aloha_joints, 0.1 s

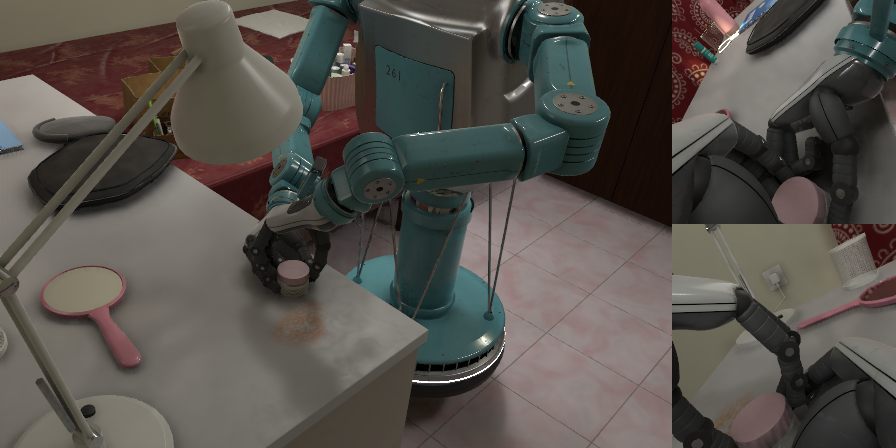R joints 54 -7 -54 64 -11 -24 116, 651 182 14, 25 91 -35, 97 -26 0, 28, tips 17 15 125, 14 71 125, 6 45 63. L joints 96 40 -86 73 104 -53 -36, 649 187 37, 0 0 -100, -48 88 0, 43, tips 22 -17 124, 20 -77 126, 3 -73 125. Torso joints 155. Camera 1179 747 609, -62 -57 -54, -70 71 7
[1.671, 0.704, -1.499, 1.282, 1.813, -0.932, -0.624, 0.44, 0.022, -0.017, 0.124, 0.020, -0.077, 0.126, 0.003, -0.073, 0.125, 0.943, -0.122, -0.938, 1.124, -0.186, -0.424, 2.020, 0.29, 0.017, 0.015, 0.125, 0.014, 0.071, 0.125, 0.006, 0.045, 0.063, 0.155]

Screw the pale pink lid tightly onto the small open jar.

[1.674, 0.704, -1.495, 1.278, 1.817, -0.940, -0.631, 0.52, 0.020, -0.012, 0.124, 0.020, -0.082, 0.126, 0.003, -0.079, 0.125, 0.947, -0.109, -0.946, 1.137, -0.166, -0.426, 2.015, 0.33, 0.017, 0.011, 0.124, 0.014, 0.076, 0.125, 0.006, 0.045, 0.065, 0.155]
